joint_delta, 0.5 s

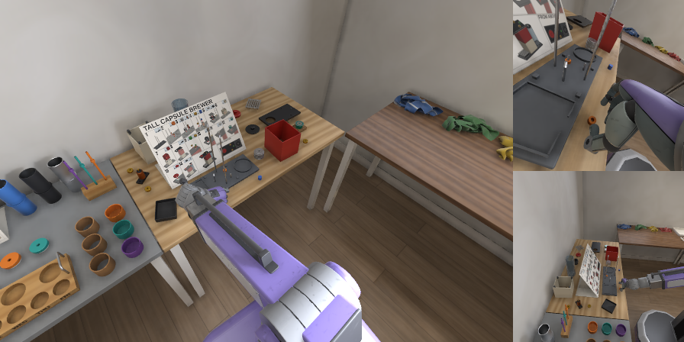R joints -6 68 57 -43 -66 118, 611 -54 29, 25 0 -97, 0 -100 0, 21, tips 16 20 106, 17 76 105, 7 37 87, -9 31 79, -18 32 70. Torso joints 717. Base. Camera 21 128 894, 55 -36 -75, -55 -84 0

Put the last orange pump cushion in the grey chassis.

R500475511492518519492t501505498i501495500m500500500r500500499l500500500 B500500500
